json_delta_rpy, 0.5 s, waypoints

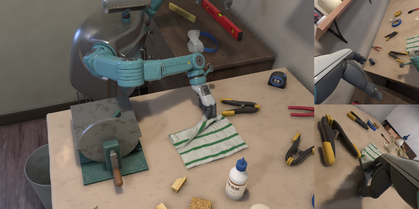R 611 -241 -5, 3 -3 -100, 71 -70 4, 14, tips 17 26 106, 17 67 107, 7 43 74. L 533 -5 354, 0 0 -100, -100 0 0, 96, tips 15 12 123, 21 -106 124, 4 -106 125. Camera 784 -1177 902, -28 68 -67, 93 38 -1

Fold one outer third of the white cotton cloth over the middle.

{"right": {"position": {"x": 4.7, "y": -5.3, "z": -3.0}, "rotation": {"roll": -0.4, "pitch": -0.1, "yaw": -0.5}, "grip": 0.03, "thumb": {"thumb_x": 1.2, "thumb_y": 7.6, "thumb_z": -1.0}, "index": {"index_x": 1.4, "index_y": -6.3, "index_z": -1.6}, "middle": {"middle_x": 0.0, "middle_y": 0.0, "middle_z": -5.3}}, "left": {"position": {"x": 0.4, "y": -0.4, "z": -0.1}}}
